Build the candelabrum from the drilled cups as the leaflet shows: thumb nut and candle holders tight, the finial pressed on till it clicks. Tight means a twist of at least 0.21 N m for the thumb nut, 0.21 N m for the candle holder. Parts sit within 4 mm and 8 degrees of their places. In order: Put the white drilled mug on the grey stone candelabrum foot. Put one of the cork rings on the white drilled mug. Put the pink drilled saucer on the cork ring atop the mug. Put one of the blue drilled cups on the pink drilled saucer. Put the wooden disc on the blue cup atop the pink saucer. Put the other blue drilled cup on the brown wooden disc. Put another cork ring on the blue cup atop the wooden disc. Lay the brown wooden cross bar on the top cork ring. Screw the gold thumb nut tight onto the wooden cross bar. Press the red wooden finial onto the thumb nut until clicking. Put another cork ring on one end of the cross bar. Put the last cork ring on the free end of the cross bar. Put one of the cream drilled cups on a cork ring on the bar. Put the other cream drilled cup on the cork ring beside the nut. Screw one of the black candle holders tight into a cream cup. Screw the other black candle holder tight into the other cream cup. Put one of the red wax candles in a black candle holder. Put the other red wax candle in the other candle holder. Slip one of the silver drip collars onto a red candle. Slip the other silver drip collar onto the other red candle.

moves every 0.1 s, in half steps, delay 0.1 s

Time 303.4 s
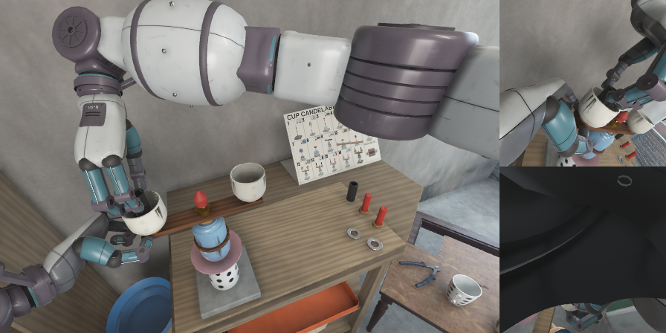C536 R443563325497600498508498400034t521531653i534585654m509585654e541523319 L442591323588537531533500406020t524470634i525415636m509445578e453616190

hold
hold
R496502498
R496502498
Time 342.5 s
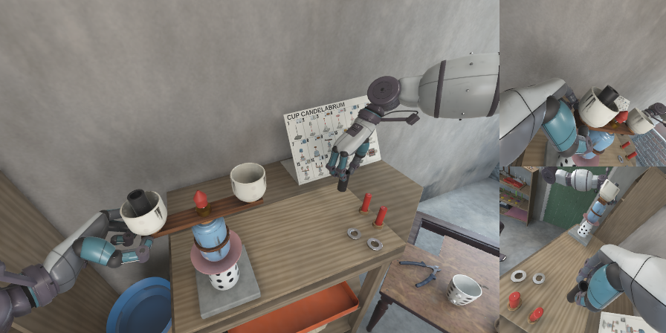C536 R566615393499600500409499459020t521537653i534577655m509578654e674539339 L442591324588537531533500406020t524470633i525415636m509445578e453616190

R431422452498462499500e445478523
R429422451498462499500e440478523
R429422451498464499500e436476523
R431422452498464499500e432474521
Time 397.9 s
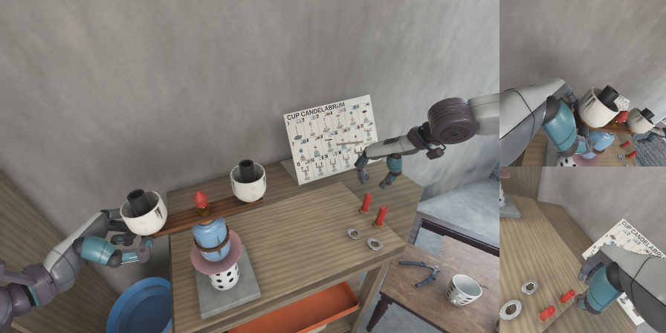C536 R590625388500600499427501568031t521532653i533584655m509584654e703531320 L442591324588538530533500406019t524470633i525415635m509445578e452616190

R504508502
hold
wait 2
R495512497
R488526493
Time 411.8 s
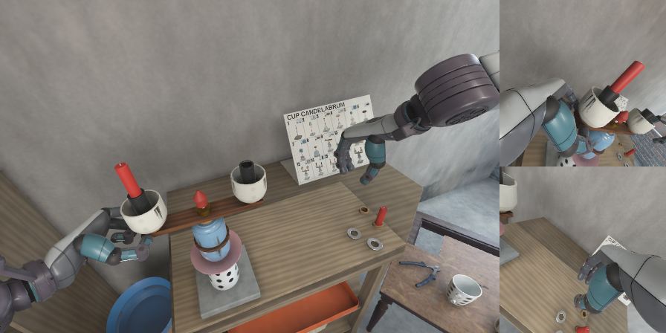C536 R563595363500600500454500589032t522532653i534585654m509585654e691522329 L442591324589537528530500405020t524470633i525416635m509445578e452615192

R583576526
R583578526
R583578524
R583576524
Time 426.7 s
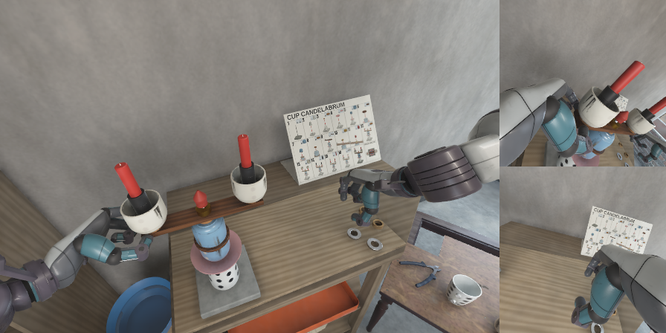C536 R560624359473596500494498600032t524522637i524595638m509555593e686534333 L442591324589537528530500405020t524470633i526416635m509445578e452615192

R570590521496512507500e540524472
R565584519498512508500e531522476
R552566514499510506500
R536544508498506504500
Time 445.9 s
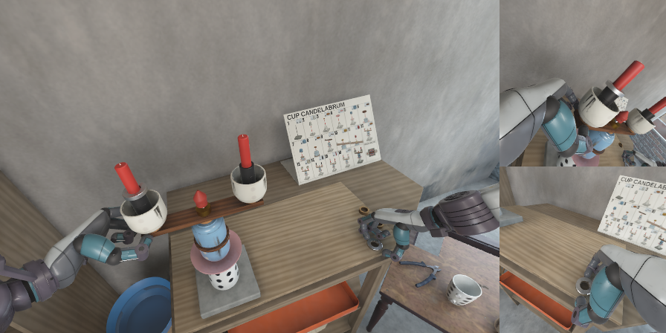C536 R582660354470594485455500589029t524522636i525589636m509555593e702543319 L442591325589537528530500405019t524470633i526415636m509445578e452615192

Ri500494500
Ri500495500
Ri501495500
Ri501494500
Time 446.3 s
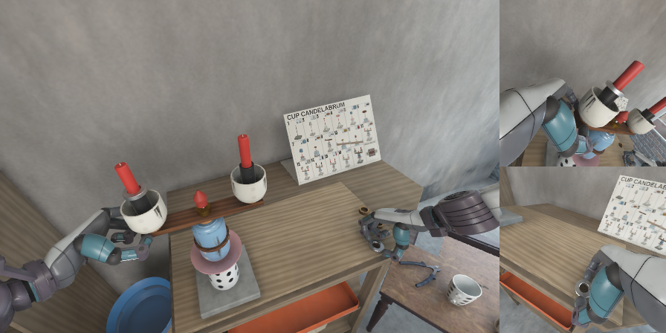C536 R582660354470594484455500589026t524522636i526582636m509555593e702543319 L442591325589537528530500405019t524470633i526415636m509445578e452615192

Ri501495500
Rt500502499i500499499
Rt500505498i500498498m500500499
R500498500t500507498i500497498m500499496
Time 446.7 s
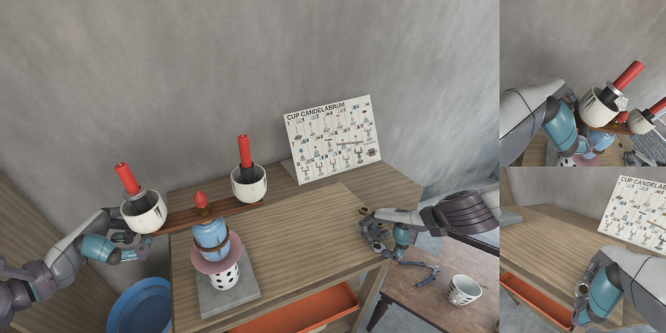C536 R582660354470594484455501589024t524523636i526580635m509555592e702543319 L442591325589537528530500405019t524470633i526415636m509445578e452615192

R501492503t500507498i501495498 Lt501491497
R499482502m500500496
R498472504500498500500m500500496
R500470500t499503498m500500496
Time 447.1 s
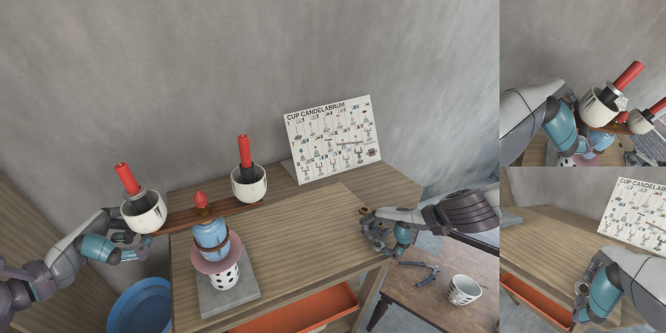C536 R583657354470594485455500589021t525526636i526581636m509554588e703543319 L442591325589537528530500405019t524470633i526415636m509445578e452615192

R500472500m500500496
R501484498
Rm500500496
hold
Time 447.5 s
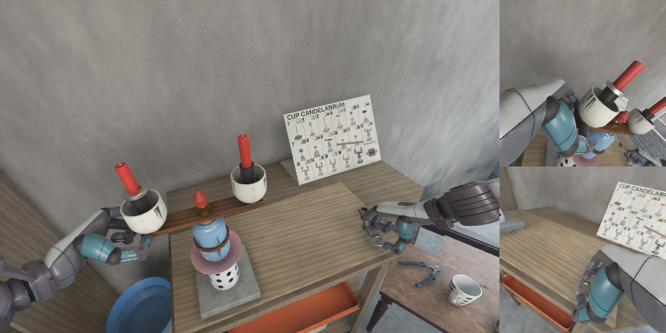C536 R583653354471594484454501589021t525527635i526581636m509554583e705541317 L442591324589537528530500405019t525470633i526415636m509445578e452615192

Rm500500496
R497498501
R489486499m500501498
R479468498
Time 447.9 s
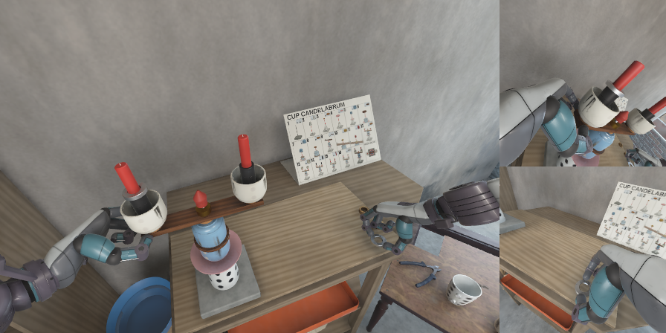C536 R582652354470594484454501589021t525527635i526581636m509554579e705541317 L442591325589537528530500405019t525470633i526415636m509445578e452615192

R460444494
R445424493
R432410491e477482522
R432408491e472478526
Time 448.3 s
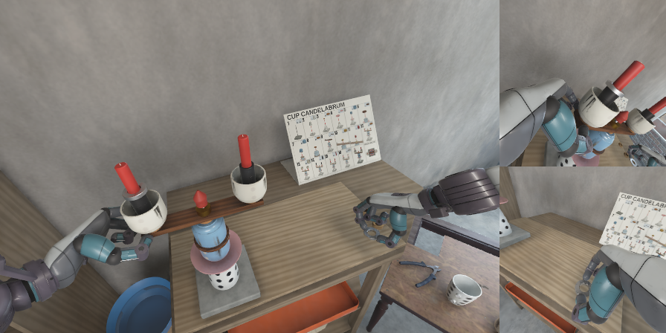C536 R573640353470594484454501589021t525527635i526581636m509555579e704539318 L442591325589537528530500405019t525470633i526415636m509445578e452615192

R430406490
R433408489
R430406490
R430408490
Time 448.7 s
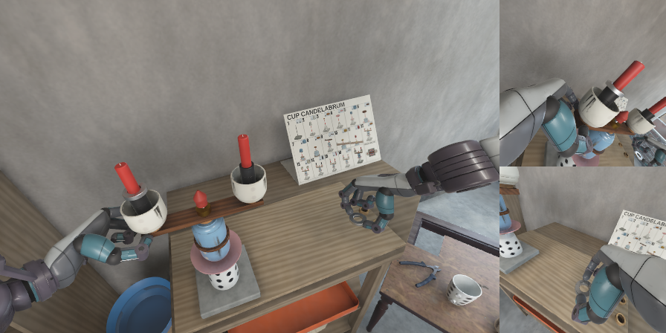C536 R558619351470594484454501589021t525527635i526581636m509555579e696535325 L442591325589537528530500405019t525470633i526415636m509445578e452615192

R430408490e452470535
R432406491i501493496m500501500e447466535
R432406491503500499500e443464535
R430408490e443464535
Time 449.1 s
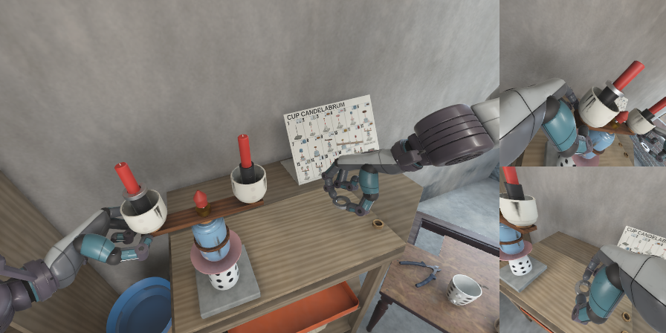C536 R544600349471594484454501589021t525527635i526581636m509556579e686529332 L442591325589537528530500405019t525470633i526415636m509445578e452615192

R430404490e437460532
R432408491e434458531
R432406491e433454528
R430408490e434452526
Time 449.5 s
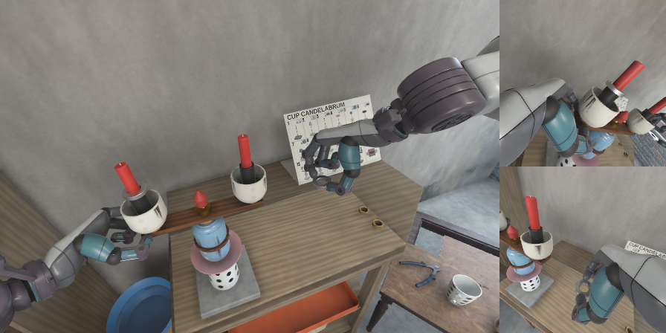C536 R531583347471594485454500589022t525527635i526581636m509556579e677522337 L442591325589537528530500405019t525470633i526415636m509445578e452615192

R430406490
R430406490
R432408491
R432408491e428446512
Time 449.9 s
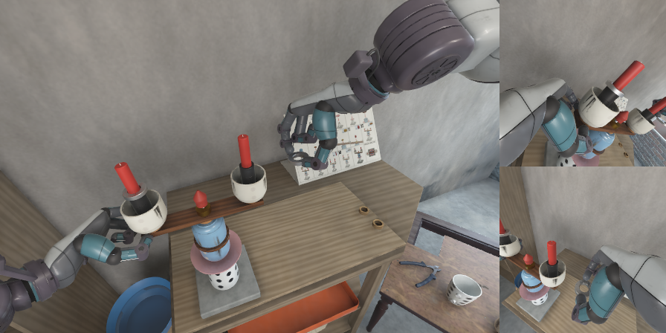C536 R517564346471594484454500589022t525527635i526581636m509556579e663513342 L442591325589537528530500405019t525470633i526415636m509445578e452615192

R430406490e428440507
R431406488e426442503
R431406488e427450502
R435416490e430454499
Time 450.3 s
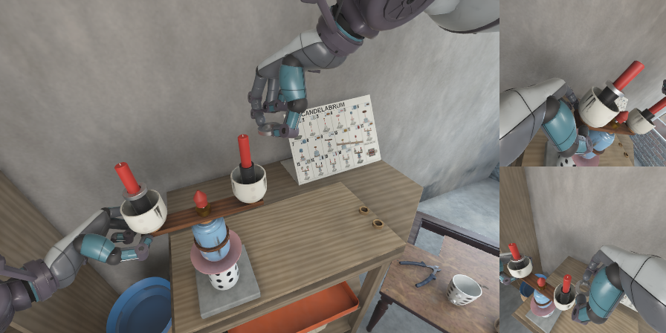C536 R502542343471594484454501589022t525527635i526581636m509556579e644499344 L442591325589537528530500405019t525470633i526415636m509445578e452615192

R443464492e441470500
R458518494e459498505
R477550497
R493542501t498501499
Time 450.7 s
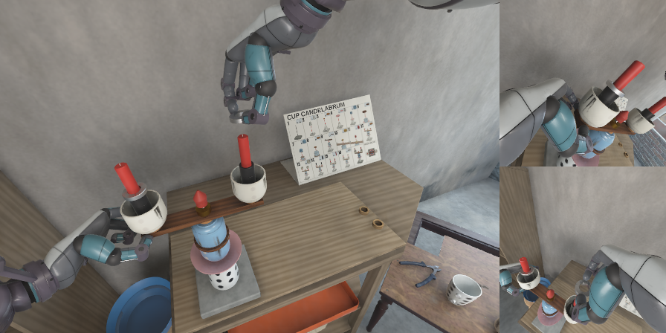C536 R493540342471594484454501589022t525527635i526581636m509556579e636496345 L442591324589537528530500405019t525470633i526415635m509445578e452615192

R501526503
hold
hold
hold
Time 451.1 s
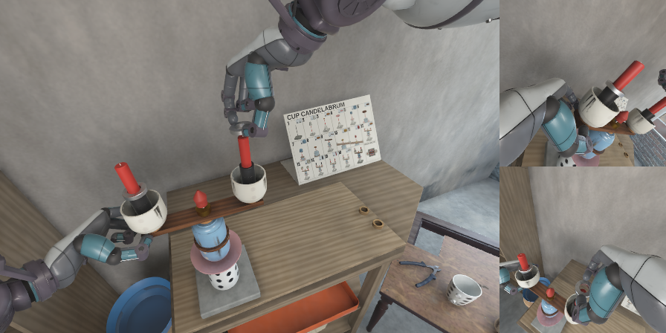C536 R492545342471594484454500589022t524526635i526581635m509556579e635499346 L442591324589537528530500405019t525470633i526415636m509445578e452615192

R500506500
R503508499501502503500
R503512499
R503512499501500503500
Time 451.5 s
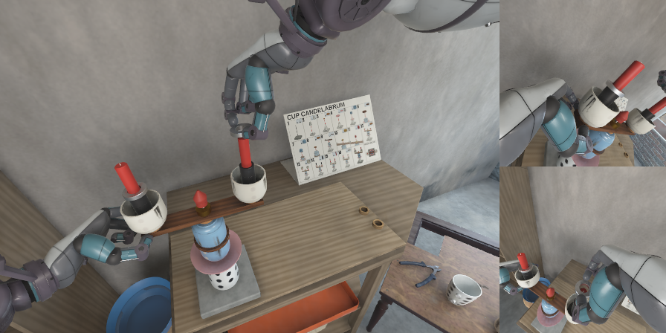C536 R493546342469594485454499589022t524526635i526581635m509556579e636500346 L442591325589537528530500405019t525470633i526415636m509445578e452615192

R500514500501500503500
R500514500501500503500
R501512498
R503510499
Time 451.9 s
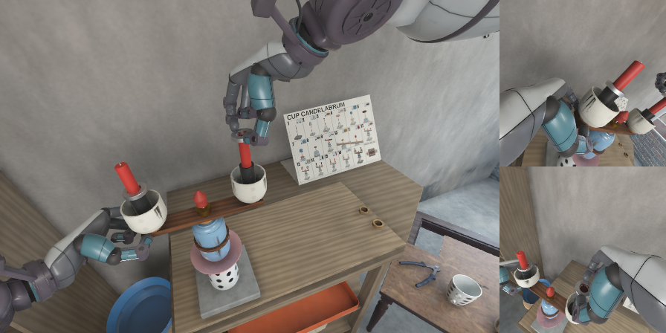C536 R493548342468594486454498589022t524526635i526581635m509556579e636501346 L442591325589537528530500405019t525470633i526415636m509445578e452615192

R500510500
R500508500
hold
R500500500
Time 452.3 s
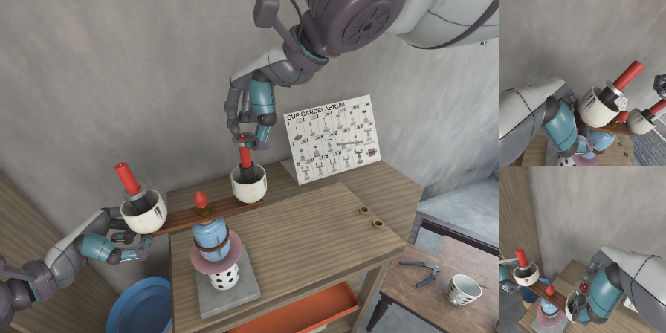C536 R493550342468594486454498589022t524526635i526581635m509556579e636502346 L442591325589537528530500405019t525470633i526415636m509445578e452615192

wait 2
R500514500
R500530500e501508503
R500552500e500518504
R500560500e499526506
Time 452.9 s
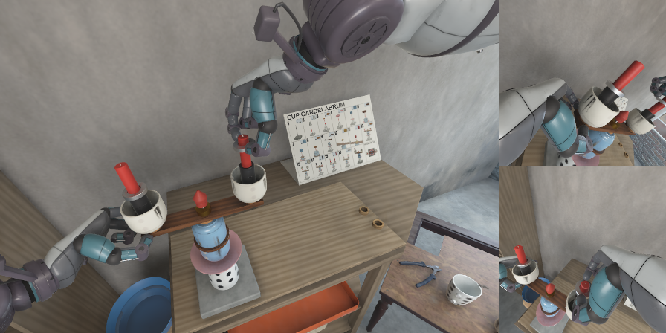C536 R493554342468594486454498589022t524526635i526581635m509556579e636503347 L442591325589537528530500405019t525470633i526415635m509445578e452615192

R502554501e502524505
R502536501i501492496
R500512500
R499506497
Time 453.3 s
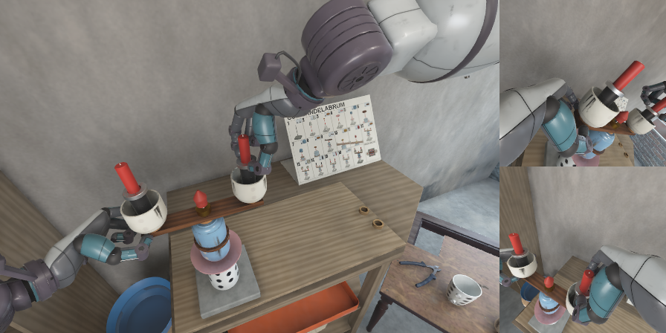C536 R493563342468594486454498589022t524526635i526581635m509556579e636508348 L442591325589537528530500405019t525470633i526415636m509445578e452615192

hold
hold
Rt500502500i501495498 L500500500502500501500
Rt500501500i500498500
Rt500500499i500501500
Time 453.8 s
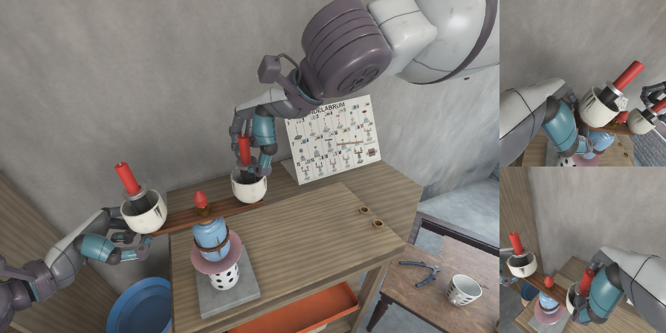C536 R493564342468594486455498589023t524525636i526581635m509556579e636508348 L442591325588537528530500405019t525470633i526415636m509445578e452615192

R500502500t500499499
Ri500501500
R502498501t500498500i500501500
R505486503t499496500i499504500
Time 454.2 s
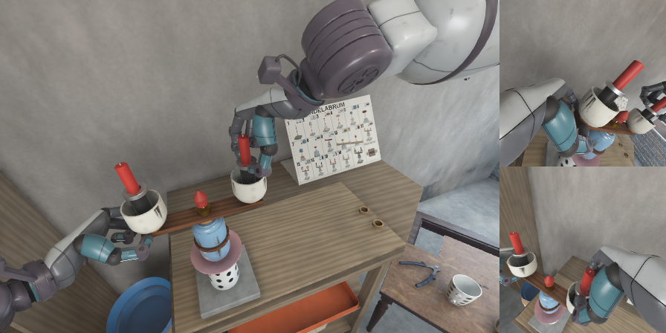C536 R493564342468594486454498589024t524524635i526582635m509556579e636508348 L442591325588537528530501405019t525470633i526415636m509445578e452615192

R511468506t497493506i499510500m500499504
R519438510t496492511i498513506m500498508e527474492
R534416513499498502500t497497509i498511508m500498509e543470487
R559418518499490502500t499500504i498506507m500499509e577480482
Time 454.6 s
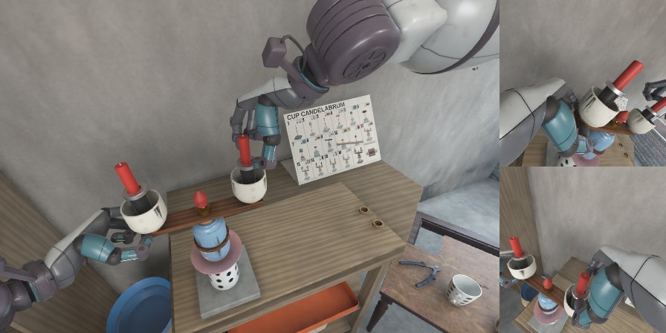C536 R496555344468594486454498589037t521516643i524593638m509554584e641504346 L442591325588537528530501405020t525470633i526415636m509445578e452615192

R585440518496482503500m500500506e603502478
R604464521494474503500t500502498m500501504e623524473
R613476522492470502500t501502497m500501502e631538468
R613482522492468502500t502501497e624540462 L500500500498498499500
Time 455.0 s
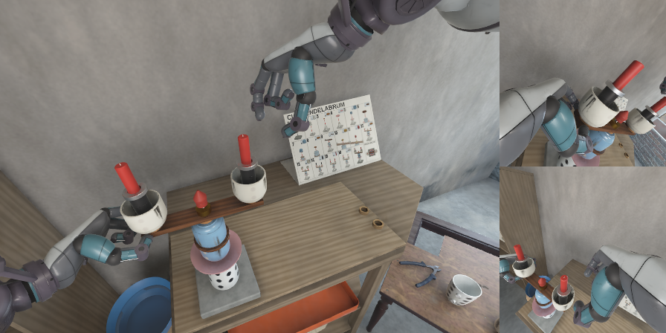C536 R513544347468592479443499582037t521518644i523597643m509554592e664507341 L442591325588537528530501405020t525470633i526415636m509445578e452615192

R603484519494468503500m500500501e607540462 L501500498
R581488514494474503500e579528467
R554492509495484502500e548520478
R527496505496492500500
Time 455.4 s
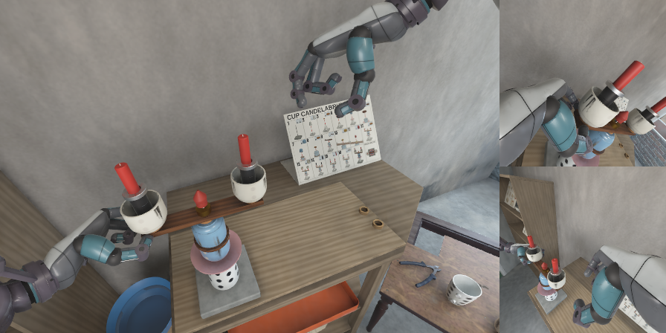C536 R533541349471591470428500569036t522519642i523597643m509554593e681513334 L442591324588537529531500405019t524470633i526415636m509445578e452615191

hold
hold
L501500498
hold
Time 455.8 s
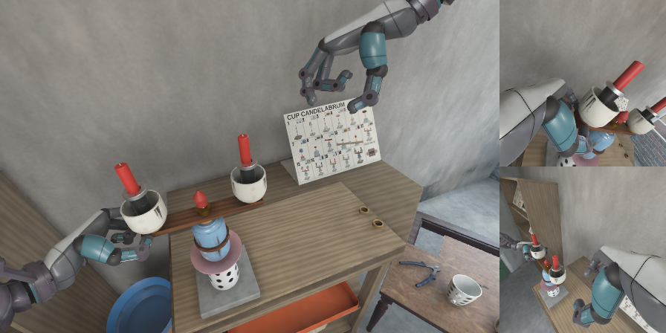C536 R535540349471590468426501568036t523519642i523597643m509554593e682514333 L442591324588537529531500405019t525470633i526415636m509445578e452615191

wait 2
Lt500496499i501506498
L500500500502500501500t500499500i500501500
Lt500501500i500499500
L500500500500500500500
Lt500502500
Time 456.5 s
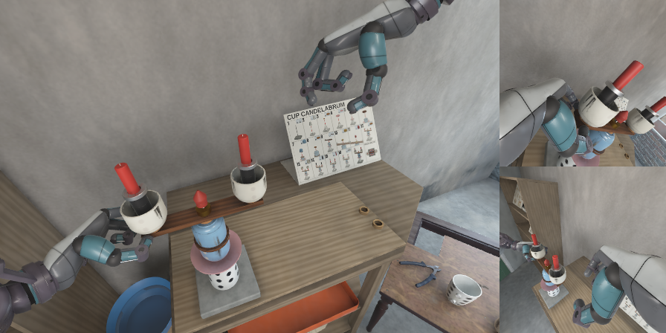C536 R535540349471590468426501568036t523519642i523597643m509554593e682514334 L442591324588537529531500405022t525471634i525413636m509445578e452615191

Li500499500
Lt500506501i499495500m500500501
Lt499509504i498490502m500501507
L490496497t496510509i498490507m500502509
L475490491t498505507i498494507m500501510
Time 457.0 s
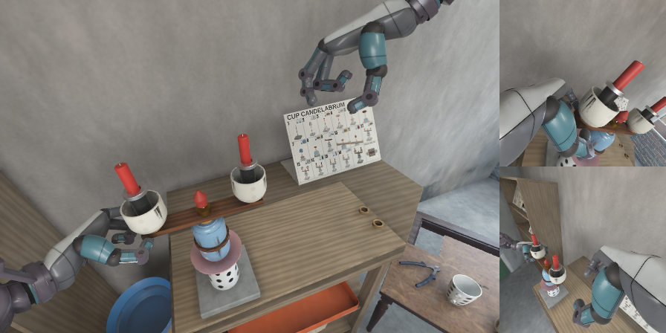C536 R535540349471590468426501568036t523519642i523597643m509554593e682514334 L442591324588537529531500405032t524478636i524406637m509445582e452615191

L454480485m500500507
L439474479m500499505
L426460474
L419454473m500500502
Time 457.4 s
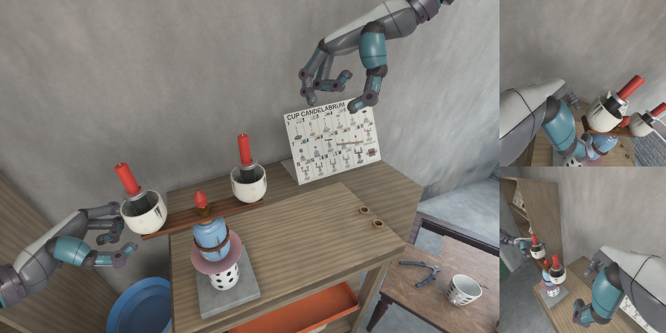C536 R535540349471590468426501568036t523519642i523597643m509554593e682514334 L432587321588537529531500405037t522481642i523402643m509446591e449612191

L419446473
L427448475
L445458480
L465474488
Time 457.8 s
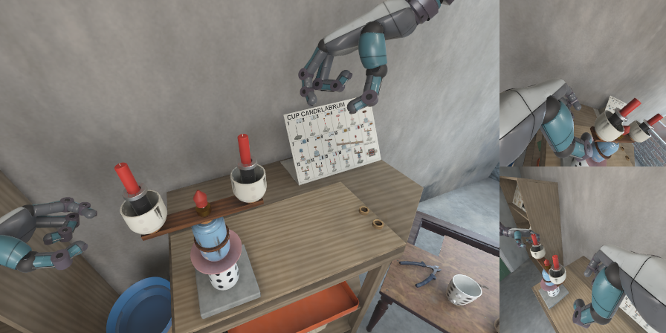C536 R535540349471590468426501568036t523519642i523597643m509554593e682514334 L416576316588537529531500405037t522481642i523402643m509446593e442603193

L484488496
L494494499
hold
hold
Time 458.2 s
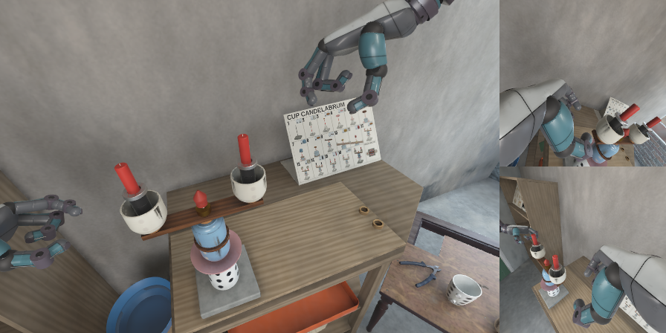C536 R535541349471590468426501568036t523519642i523597643m509554593e682514334 L413574315588537529531500405037t522481642i523402643m509446593e439599194

hold
hold
hold
hold
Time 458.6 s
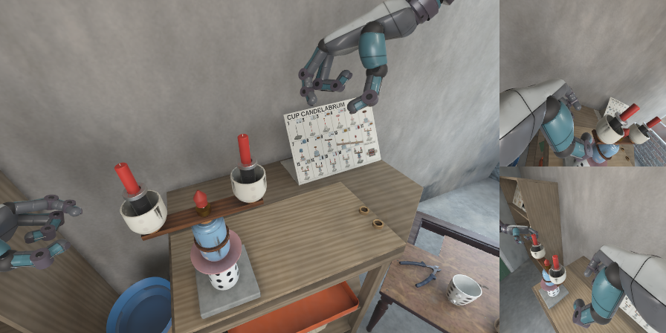C536 R535540349471590468426501568036t523519642i523597643m509554593e682514334 L413574315588537529531500405037t522481642i523402643m509446593e439599194

hold
hold
hold
hold
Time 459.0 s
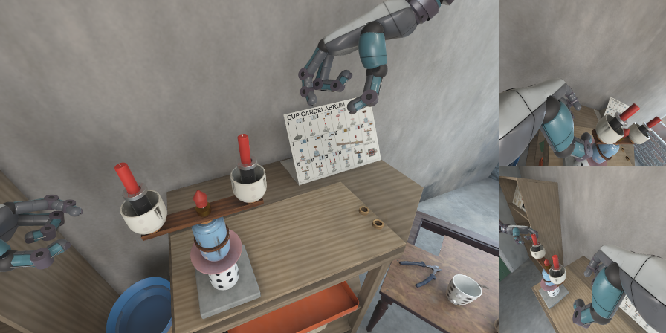C536 R535540349471590468426501568036t523519642i523597643m509554593e682514334 L413574315588537529531500405037t522481642i523402643m509446593e439599194

done
